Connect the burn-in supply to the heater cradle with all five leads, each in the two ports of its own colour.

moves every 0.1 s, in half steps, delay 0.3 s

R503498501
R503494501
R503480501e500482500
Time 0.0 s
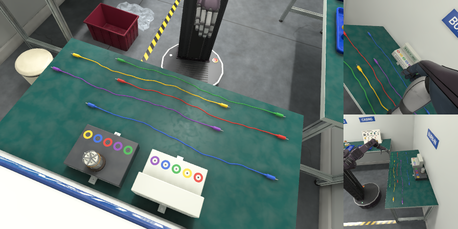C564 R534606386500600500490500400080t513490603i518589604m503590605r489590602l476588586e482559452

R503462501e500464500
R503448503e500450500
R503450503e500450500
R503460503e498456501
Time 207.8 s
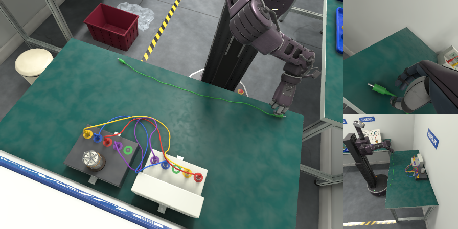C564 R613664342506600497469500405017t513525604i520554605m505555605r492534555l482533550e557589366

R511532495t501514496i499493498m500493498r500500498l500500498e491546504
R505530497t502520493i499490497m500490497l501500498e494540505
R503522501t500493502i501503501m500502501r500500501l500500501e494536505
R501518502t499487504i501507502m500505502e494532505
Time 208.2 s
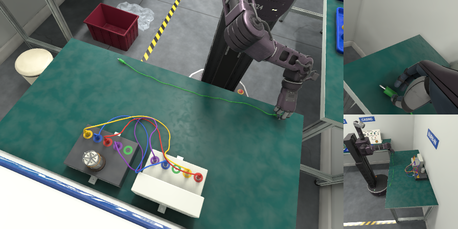C564 R617669340507600500487501401011t513528603i519552604m505553604r492534555l482533549e556596367

Rt499485504i501509502m500506502
R501510502500500500500t499489503i501505502
Rt500495501i500502501
hold
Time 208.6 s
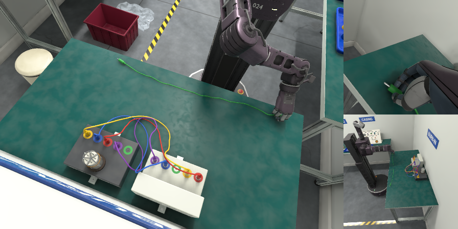C564 R618673340507600499487500401014t513526604i520553605m505552604r492534555l482533550e555604368

Ri500499500m500503502
Rt500505500i500493500m500497501
Rm500496501e495510503
R501506502i500492499m500496500
Rt500506500i500492499m500495500
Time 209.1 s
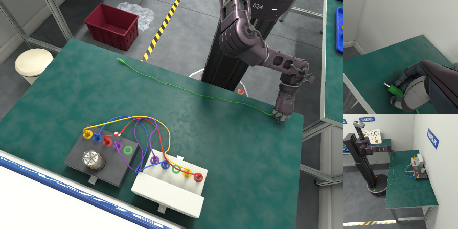C564 R618673340507600499488500401018t513523605i520555606m505554605r492534555l482533550e554604368

Rt500501499i500497499m500495500
Rt500505499i499497499m500499500
Rt501514495i498493497m499495498r500500499l501500499
Rt503524491i497489496m499492496r500500497l501500498
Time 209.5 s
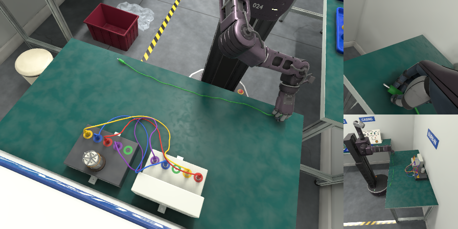C564 R618673340507600499488500401010t512527605i521549606m505551605r492534555l482533550e554605368

Rt503526489i497488495m499490495
Ri497487494l501500498
Rm500490495r500500498l500500498
Rt504524490r500500498
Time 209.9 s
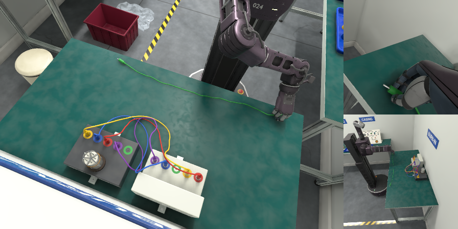C564 R618673340507600499488500401008t512528605i520548606m505550605r492534554l482533549e554605368

hold
Ri498487495r500500498l500500498
hold
hold
Rr500501498l500501498
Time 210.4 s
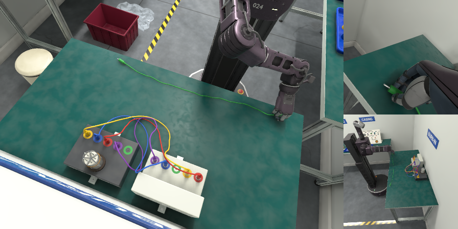C564 R618673340507600499488500401007t512529604i520548605m506549604r492534550l482533546e554605368

hold
R501498502e495510503
R501486502e488516504
R498464501r499501499l500501499
R496440500e486464494
R485418501e481426489
R469400505e469396491
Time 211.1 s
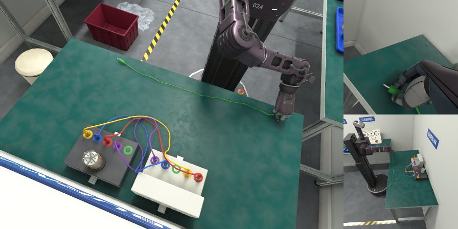C564 R618672340507600500488501401007t512529604i520548606m506549604r492535548l482534543e553607368

R448396499495492512500
R430402486486480530500e483332511
R414422467477470543500e503324523
R401442451473468549500e497356530
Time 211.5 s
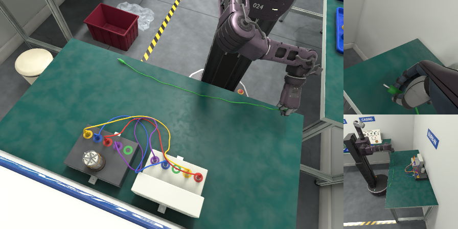C564 R615658340507600499488500401007t512529604i520548606m506549604r491535547l482535542e549596367

R396460445474468551500e468432525
R393470439474468551500
R392474436472468552500
R394474437472468550500e428506516
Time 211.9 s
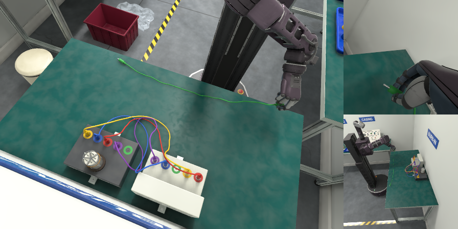C564 R599643334485598486505486401007t512529604i520548606m506549604r491535547l482535542e546567370

R393476440472468550500e406530518
R391476439472466550500e400538524
R391478439473466549500e400544532
R391476439472466550500e397556541
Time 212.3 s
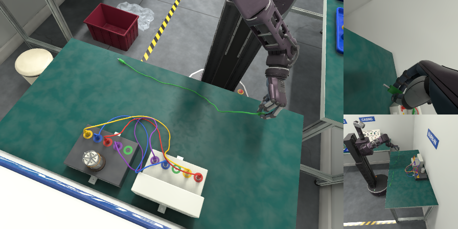C564 R578637321460584464532476408007t512529604i520548606m506549604r491535547l482535542e537562374

R391476439472468550500e396572548
R388476438472468550500e404574555
R390476437472468550500e419568557
R387476436470466551500e439554548
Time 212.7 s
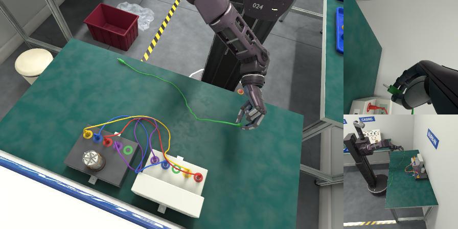C564 R556632309447560440559476423007t512529604i520548606m506549604r491535547l482535542e517571380

R391486439473468549500
R398506439477470543500
R410530447481476534500
R427554461e500598509
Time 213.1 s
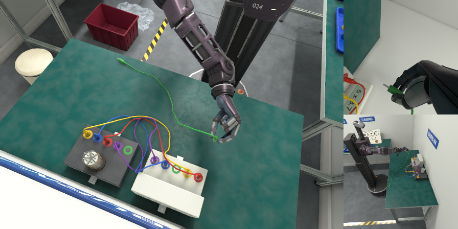C564 R534626296447529421580486441007t512529604i520548606m506549604r491535547l482535542e501583389

R450562476497496508500e510584502
R473554487e514556497
R490536494
R499518498
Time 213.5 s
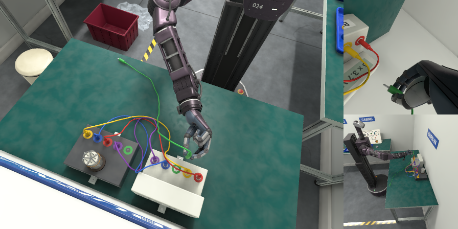C564 R516630285456508411589500455007t512529604i520548606m506549604r491535547l482535542e498597393

hold
R503498501
hold
hold
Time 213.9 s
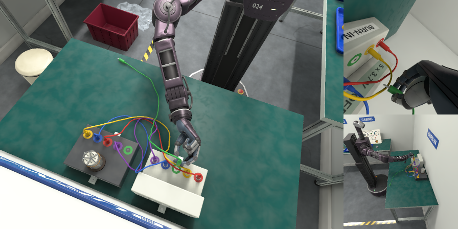C564 R512639283456508411590501455007t512529604i520548606m506549604r491535547l482535542e501605392

hold
hold
hold
R505496502
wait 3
R503510501498500496500
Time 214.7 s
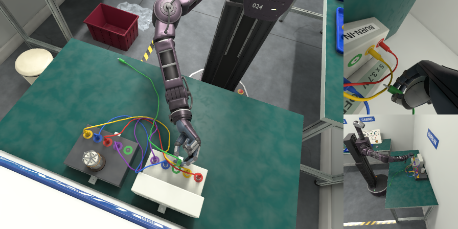C564 R513638283456508411590500455007t512529604i520548606m506549604r491535547l482535542e501605392

R502524504496500493500
R502542504497500490500
R502548504496500488500t505524490m499490496r500501500
R504550503497500490500t503524490
R504544503496502493500
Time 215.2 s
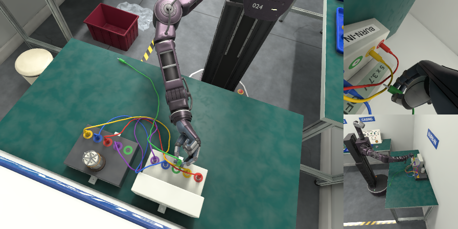C564 R513640283456508411590498455007t512529604i520548606m506549604r491535547l482535542e501607392

R504534503
R501526502
R501520502
R501516502
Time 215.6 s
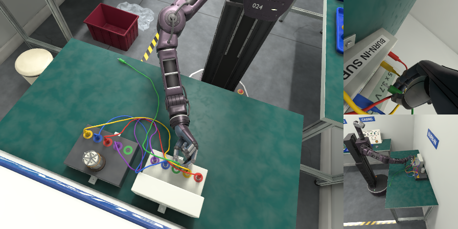C564 R513650283456509411589491456007t512529604i520548606m506549605r491536547l482535542e505613391

R503512501
R503510501
R503506501
R502506504
